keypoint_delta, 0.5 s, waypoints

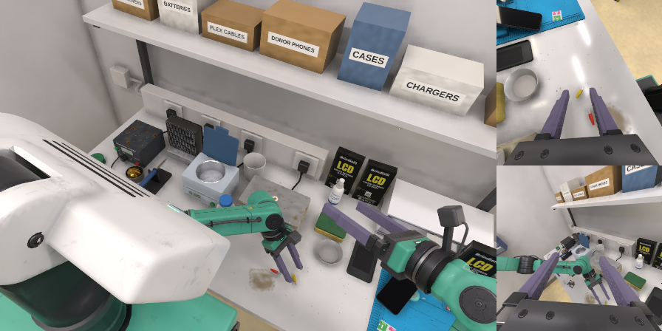R 198 468 321, -49 32 81, 84 41 35, 80. L 170 866 382, 43 82 -38, -66 0 -75, 40. Camera 905, 4 75 66, 100 -5 0

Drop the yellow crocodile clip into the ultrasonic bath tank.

R500500500501500500501500500 L508523492501501502500500502
